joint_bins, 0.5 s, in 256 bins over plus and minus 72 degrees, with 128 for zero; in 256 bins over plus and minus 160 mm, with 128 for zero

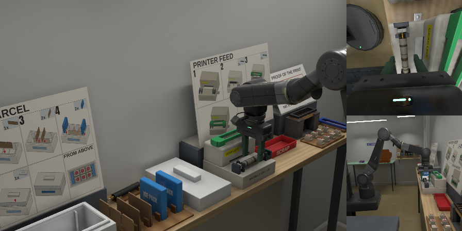R joints 10 37 71 0 73 -93, 588 -158 87, 0 0 -100, 99 -12 0, 52. Torso joints 372. Camera -147 1123 780, 60 -71 -35, -77 -64 -1

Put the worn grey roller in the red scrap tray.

128 129 130 128 125 128 28 128
